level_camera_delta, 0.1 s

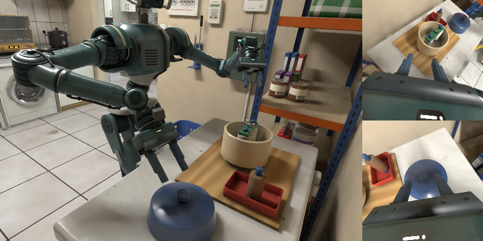R 1 347 453, 52 69 -51, -70 0 -72, 60. L 311 223 894, 1 70 -72, -100 0 -1, 48. Base. Camera 1325, 2 41 91, 100 -6 0

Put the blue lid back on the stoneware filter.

R506512493500500500494 B500500500
